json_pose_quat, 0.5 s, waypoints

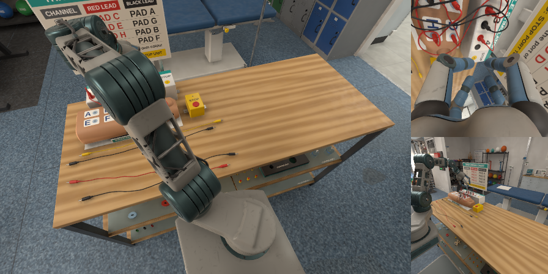R 673 191 1069, 50 -28 -82, 68 -46 58, 35, tips 0 -27 158, 27 0 158, 0 27 158, -27 0 158. Base. Head -18 56. Camera 7 141 1526, 53 -17 -83, -31 -95 0
{"arm": {"position": [0.673, 0.191, 1.069], "rotation": [0.256, 0.838, 0.454, 0.163], "gripper": 0.035, "thumb": [0.000, -0.027, 0.158], "index": [0.027, 0.000, 0.158], "middle": [0.000, 0.027, 0.158], "ring": [-0.027, 0.000, 0.158]}, "base": [0.000, 0.000, 0.000], "head": [-0.316, 0.975]}

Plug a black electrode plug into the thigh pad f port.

{"arm": {"position": [0.614, 0.140, 1.052], "rotation": [0.336, 0.707, 0.622, -0.016], "index": [0.028, 0.000, 0.157]}, "head": [-0.314, 0.974]}
